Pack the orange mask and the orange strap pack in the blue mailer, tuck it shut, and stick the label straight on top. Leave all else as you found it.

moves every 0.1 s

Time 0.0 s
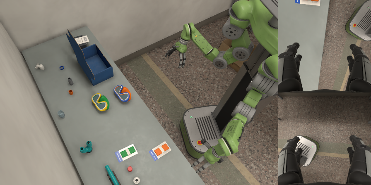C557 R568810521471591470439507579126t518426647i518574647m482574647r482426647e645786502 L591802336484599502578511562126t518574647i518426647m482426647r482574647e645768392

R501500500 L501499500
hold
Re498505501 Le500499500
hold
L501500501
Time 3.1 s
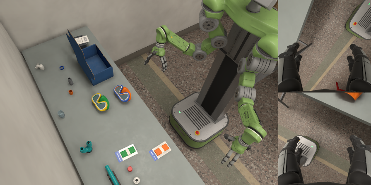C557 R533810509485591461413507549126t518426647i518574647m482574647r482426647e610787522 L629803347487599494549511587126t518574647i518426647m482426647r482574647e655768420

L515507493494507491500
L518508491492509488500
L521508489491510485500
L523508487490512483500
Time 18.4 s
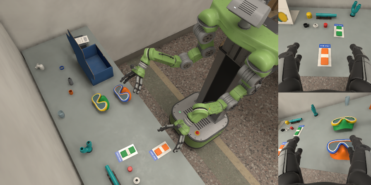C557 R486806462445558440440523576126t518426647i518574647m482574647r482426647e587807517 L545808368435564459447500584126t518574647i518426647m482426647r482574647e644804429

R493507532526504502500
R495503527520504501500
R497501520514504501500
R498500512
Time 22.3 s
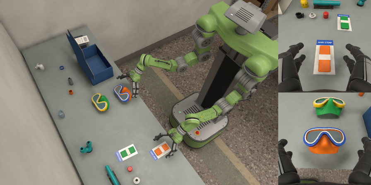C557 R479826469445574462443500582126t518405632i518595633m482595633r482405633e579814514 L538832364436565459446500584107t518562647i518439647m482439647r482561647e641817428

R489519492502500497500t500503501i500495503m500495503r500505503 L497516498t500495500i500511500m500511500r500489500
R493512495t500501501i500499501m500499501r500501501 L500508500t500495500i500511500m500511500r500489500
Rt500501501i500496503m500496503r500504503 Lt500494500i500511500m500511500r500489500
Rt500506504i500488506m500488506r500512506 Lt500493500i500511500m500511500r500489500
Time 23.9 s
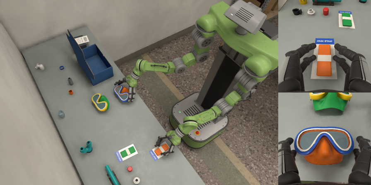C557 R475836466447577463443500582126t518415640i518586639m482586639r482414639e576815512 L537837363435564459446500584048t518533647i518469647m482467646r482533647e641818428

R499508499t500504503i500493504m500493504r500507504 Lm500499500r500501500
Ri500493504m500493504r500507504 Lm500501500r500499500
Rt500498498i500499500m500494503r500506503
Rt500498498i500499500m500495503r500505503 Lr500499500
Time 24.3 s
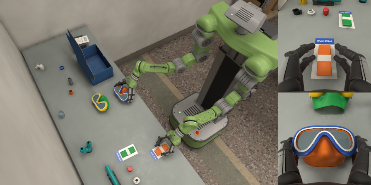C557 R474838466447576463443500582126t518416641i518583642m482578644r482422644e576815512 L537837363435564459447500584050t518533647i518468647m482467647r482534647e641818428

Rm500496503r500504503 Lm500506501r500494501
Ri500500501m500496502r500504502 Lm500504502r500496502
Ri500501500m500494501r500506501 Lm500504502r500496502
Rm500493501r500506501 Lm500505501r500496502
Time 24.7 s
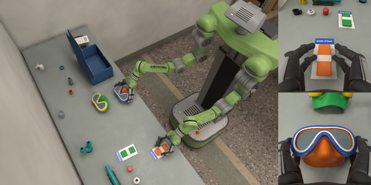C557 R474838466447577463443500582126t518414639i518584641m482574646r482427646e576815512 L537837363435564459447500584050t518533647i518468647m482471649r482530649e641818428

Ri500499500m500495500r500501500 Lm500506500r500496501
Rm500494500r500499500 Lm500507500r500494501
Rm500493500 Lm500508499r500495500
Rm500492501 Lr500496500
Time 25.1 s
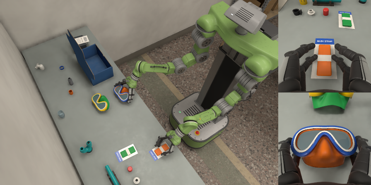C557 R474838466447577463443500582126t518414639i518584641m482570645r482426646e576815512 L537836363435564459447500584050t518533647i518468647m482473649r482528650e641818428

Rm500492501
Rm500491501 Lr499497500
hold
Rm500492501
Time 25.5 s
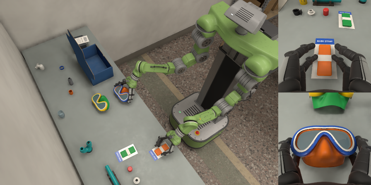C557 R474838466447577464443499582126t518414639i518583641m482564645r482426646e576815512 L537836363435564459447500585050t518533647i518468647m482473649r482529650e641818428

Rm500492501
Rt500507504i500496502m500493502r500506502
Rt500511506i500490505m500487503r500513504
Rt500514507i500484506m500480503r500519505
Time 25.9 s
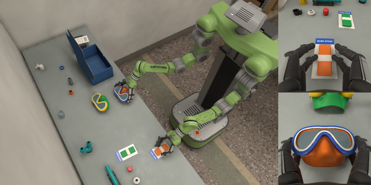C557 R474838466447576463443500582126t518419642i518581642m482562646r482429647e576815512 L537836363435564459447500585050t518533647i518468647m482474649r482529650e641818428

Ri500483506m500478502r500518505
hold
Ri500486505
R500499500 L500498500
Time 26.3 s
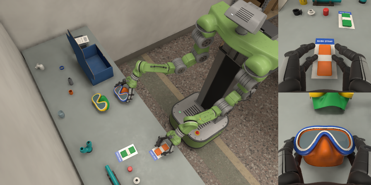C557 R474838466447576463443500582126t519422644i518577644m482559646r482432648e576815512 L537836363435564459447500585050t518533647i518468647m482474649r482529650e641818428

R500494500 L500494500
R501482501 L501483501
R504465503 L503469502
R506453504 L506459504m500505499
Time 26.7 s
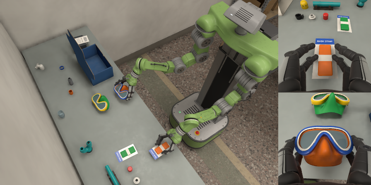C557 R475829467447576463443500582126t519424645i518573645m482555647r482433649e575813512 L538828364435564459447500584050t518533647i518468647m482475649r482529651e640816427

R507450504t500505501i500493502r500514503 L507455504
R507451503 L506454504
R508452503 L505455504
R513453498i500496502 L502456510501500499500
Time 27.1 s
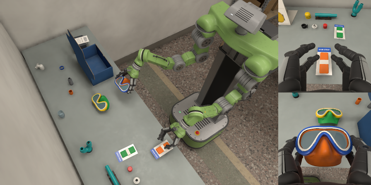C557 R478809468447576463443500582126t519426645i518571646m482554647r482435649e572805511 L540810365435564459446500584050t518533647i518468647m482479648r482526650e637810425

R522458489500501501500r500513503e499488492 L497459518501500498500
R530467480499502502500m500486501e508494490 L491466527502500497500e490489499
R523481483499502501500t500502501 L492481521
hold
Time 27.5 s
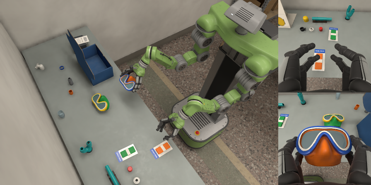C557 R487798462445575464445500584126t519426645i518571647m482553647r482436649e574801508 L537799374437567460446500584050t518533647i518468647m482479648r482526650e632804425

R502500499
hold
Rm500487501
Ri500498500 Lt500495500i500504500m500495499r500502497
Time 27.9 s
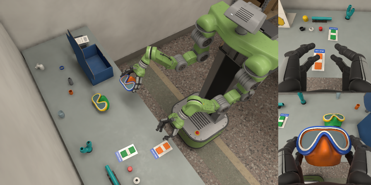C557 R487798462445575464445500584126t519426645i518570647m482553648r482436649e574801508 L537799374437567460446500584050t518533647i518468647m482479648r482525650e631804425

L503513497t500501500i500499500m500487499r500508497
L504532492499501501500t500504500i500496500m500485499r500511498
L505547489r500509499
L506549488499501502500
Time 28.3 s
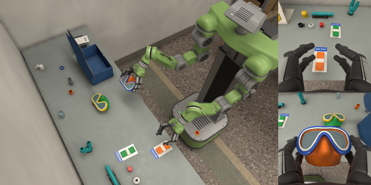C557 R487798462445575464445500584126t519427645i518570646m482552648r482436649e574801508 L538815370436566460447500585055t518536647i518465647m482465647r482536647e637811427

L506548488499501502500
Rm500487501r500513503 L506547489499501502500
L504541491
L502532494499500501500
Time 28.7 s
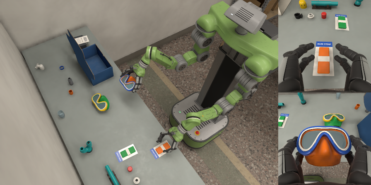C557 R487798462445575464445500584126t519427646i518570646m482552648r482436650e574801508 L540832366435565460448500586055t518536647i518465647m482464647r482536647e643817429

L500523497
L499517499
Ri500499500 L499510500
L500503500
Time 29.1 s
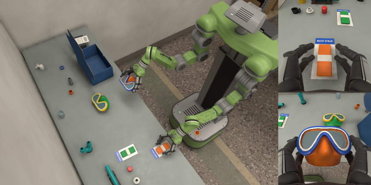C557 R487798462445575464445500584126t519427646i518570646m482552648r482436650e574801508 L539837365435564460448500586055t518536647i518465647m482464647r482536647e643819429

hold
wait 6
Lm500509500r500491500
L501499501m500506502r500494502
Rr500513502 Lm500506502r500494502
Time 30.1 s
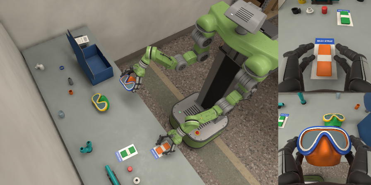C557 R487798462445575464445500584126t519427646i518570646m482552648r482437650e574801508 L539837365435564460448500586056t518536647i518465647m482466648r482534648e643819429

hold
Lm500508501r500492501
R501499500 Lm500509500r500492500
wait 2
L500500500
hold
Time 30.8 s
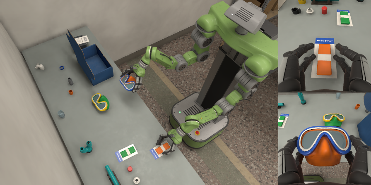C557 R487798462445575464445500584126t519427646i518570646m482552648r482437650e574801508 L539837365435564460448500586056t518536647i518465647m482467650r482534650e643819429

hold
hold
L501496500
L501489500
L502475501
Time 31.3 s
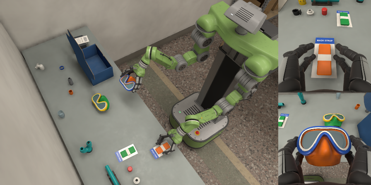C557 R487798461445575464445500584126t519427646i518570646m482552648r482437650e574801508 L539834365435564460448500586056t518536647i518465647m482467650r482534650e643818429

L504464503
L506457504
L507456504
L506455504
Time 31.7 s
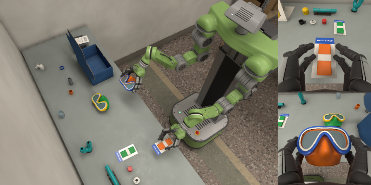C557 R487798462445575464445500584126t519427646i518570646m482552648r482437650e574801508 L541817367434564460448500586056t518536647i518465647m482467650r482534650e641814428

L504455506
L499456513501500499500
L493460521502500498500
L484469531503499496500e475481499
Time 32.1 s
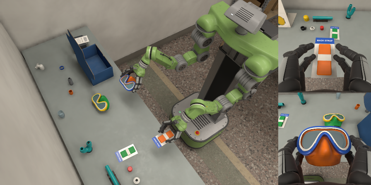C557 R487798461445575464445500584126t519427646i518570646m482552648r482437650e574801508 L540800373436566461448500585056t518536647i518465647m482467650r482534650e636806426

L477479538503499495500
L472486542503499494500
L473490541504499494500
L483493527
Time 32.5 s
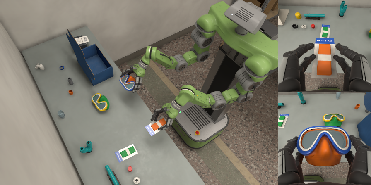C557 R487798462445575464445500584126t519427646i518570646m482553648r482437650e574801508 L529795390443573463446500584056t518536647i518465647m482467650r482534650e623797429

L495497511
L501499501
hold
hold
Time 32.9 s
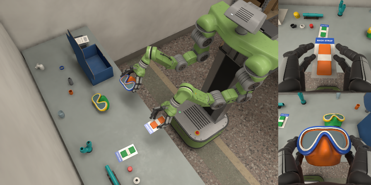C557 R487798461445575464445500584126t519427646i518570646m482553648r482437650e574801508 L529795390442573463446500584056t518536647i518465647m482467650r482534650e623797429

B500497500
B500491500
Rr500513503 B500483500
B499476500
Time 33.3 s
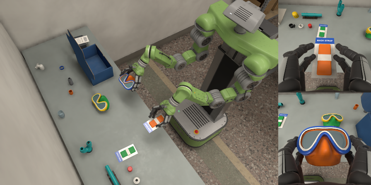C557 R485798465445575464445500584126t519427646i518570646m482553648r482437650e573801511 L527795393442573464447499584056t518536647i518465647m482467650r482534650e622797432

B499470500
B499464499
B499458499
B498452499
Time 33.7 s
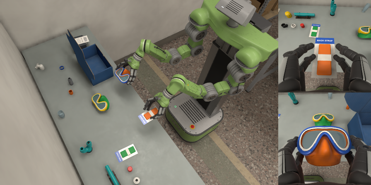C557 R477798479445575464445500584126t519427646i518570646m482552648r482437650e565801523 L518795407442573464447500585056t518536647i518465647m482467650r482534650e614797444

B498447500
B499442500
B499439500
B498435499
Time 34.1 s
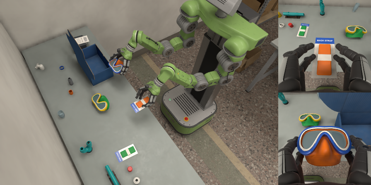C557 R464798499445575464445500584126t519427646i518570646m482552648r482437650e553801543 L506795428442573464447500585056t518536647i518465647m482467650r482534650e602797464

B498432499
B498430499
B498429499
B498428499
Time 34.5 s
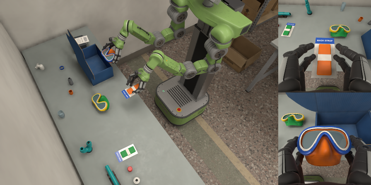C557 R449798525445575464445500584126t519427646i518570646m482552648r482437650e539801568 L491795454442573464447500585056t518536647i518465647m482467650r482534650e588797489

B498427500
B498428500
B498429499
B498432499
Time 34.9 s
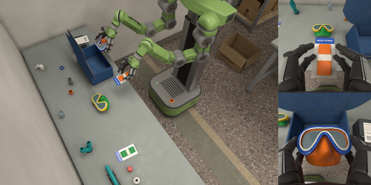C557 R434798551445575464446500584126t519427646i518570646m482552648r482437650e524801593 L475795480442573464447500585056t518536647i518465647m482467650r482534650e572797514

B498434499
B498437499
B498441499
B499445500
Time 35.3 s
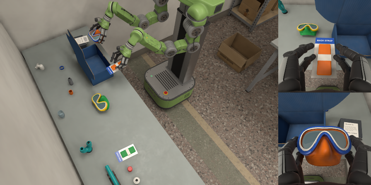C557 R421798574445575464446500584126t519427646i518570646m482552648r482437650e510801616 L462795502442573464447500585056t518536647i518465647m482467650r482534650e559797537

B499450500
B499455500
B499461499
B499467500
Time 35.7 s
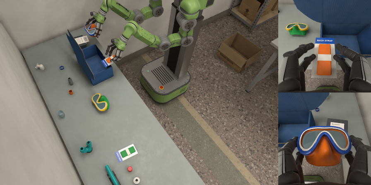C557 R412798589445575464446500584126t519427646i518570646m482552648r482437650e501801633 L453795517442573464447500585056t518536647i518465647m482467650r482534650e549797553

B499473500
B499480500
B500487499
B500494500
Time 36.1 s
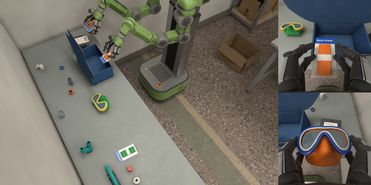C557 R408798596445575464446500584126t519427646i518570646m482552648r482437650e496801640 L449795524442573464447500585056t518536647i518465647m482467650r482534650e545797561

hold
hold
hold
hold
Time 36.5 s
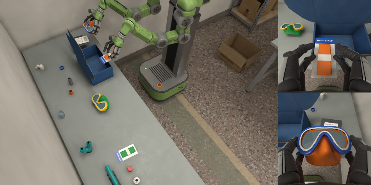C557 R408798595445575464446500584126t519427646i518570646m482552648r482437650e496801641 L449795523442573464447500585056t518536647i518465647m482467650r482534650e544797562

hold
L479502498502500497500
L457506494503499495500
L446509493504499494500
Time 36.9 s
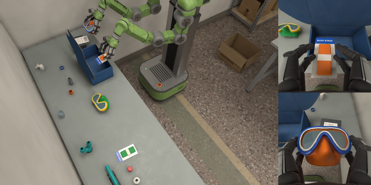C557 R408798595445575464446500584126t519427646i518570646m482552648r482437650e496801641 L438797522446577466447500585056t518536647i518465647m482467650r482534650e537793560

L449514493505499493500
L461523494505500493500
L473533494505500492500
L484540494505500492500
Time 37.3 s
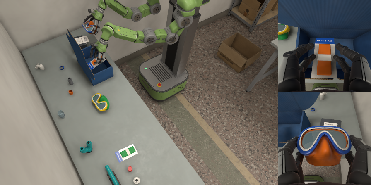C557 R408798595445575464446500584126t519427646i518570646m482552648r482437650e496801641 L422810520458586472446501584056t518536647i518465647m482467650r482534650e520782555

L490542494505500493500
L495544496505500495500
L497541497503500497500
L499538499502500498500
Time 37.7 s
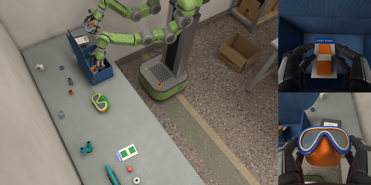C557 R408798595445575464446500584126t519427646i518570646m482552648r482437650e496801641 L420826519463590476446500584056t518536647i518465647m482467650r482534650e517784554

L501535500
L502528500
L502520500
L501508500
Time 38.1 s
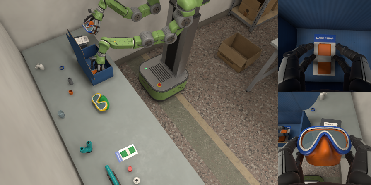C557 R408798595445575464446500584126t519427646i518570646m482552648r482437650e496801641 L421837519463590476446500584056t518536647i518465647m482467650r482534650e518788554

L501502500
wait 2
Lm500504500r500496500
Lm500501500r500500501
Lt500501500i500499500m500499500r500501500
Lt500502500i500498500m500498500r500502500
Lt500503500i500497500m500497499r500504499
Lt500504500i500496500m500496499r500505499
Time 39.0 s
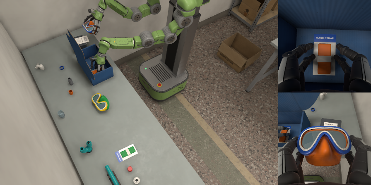C557 R408798595445575464446500584126t519427646i518570646m482552648r482437650e496801641 L420837519463590477446500584060t518538647i518463647m482465650r482536650e518788554

Lt500508500i500491500m500490497r500511497
Lt500510500i500489500m500486497r500515496
Lt500506500i500493500m500491498r500509498
Lt500501500i500498500m500497499r500502499
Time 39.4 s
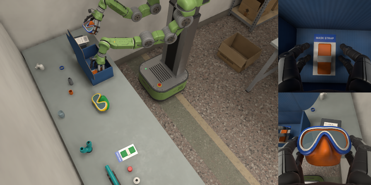C557 R408798595445575464446500584126t519427646i518570646m482552648r482437650e496801641 L420837519463590476446500584079t518547647i518453647m482453647r482548647e518789554

L501490500t500498500i500502500r500498500
L501475500r500497500e498493499
L503461501499500502500m500501500
L505457502498500503500
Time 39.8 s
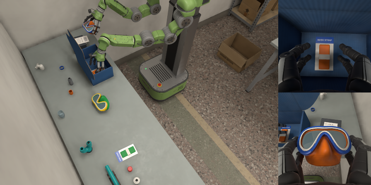C557 R408798595445575464446500584126t519427646i518570646m482552648r482437650e496801641 L421826519462589476446500584075t518546647i518455647m482454647r482546647e518787554

L507455504496500505500
L509454505495500507500
L511454507494500509500
L511453507494500510500
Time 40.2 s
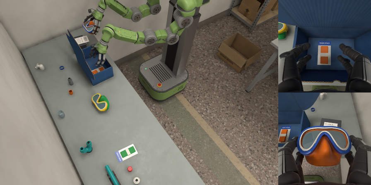C557 R408798595445575464446500584126t519427646i518570646m482552648r482437650e496801641 L424807521452582469446500584075t518546647i518455647m482454647r482545647e522786557

R503499489 L514460500493502508500
R506500468 L518471488492504504500
R509501451501500499500 L521481479491506501500
R510501446 L522484475491507500500
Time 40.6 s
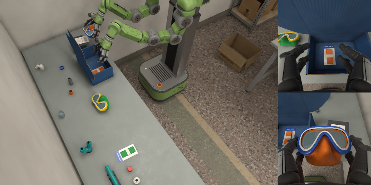C557 R410798582446576465446500584126t519427646i518570646m482552648r482437650e495800636 L431796516445575464452507587075t518546647i518455647m482455647r482545647e528787557

R510501446501500499500 L522484475491507500500
R510501447 L522483476491507501500
R510500447e498493484 L522483477491507501500e511509491
R510500448500500499500 L522483477491507501500
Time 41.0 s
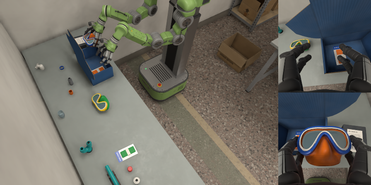C557 R413799560446577466446500584126t519427646i518570646m482552648r482437650e494796625 L439789505440570460461517590075t518546647i518455647m482455647r482545647e534790553

R510500448 L522483477491507500500
R509500447 L522484476491507500500
R509502448500499499500 L522483476491507501500
R509501448 L522483477491507501500
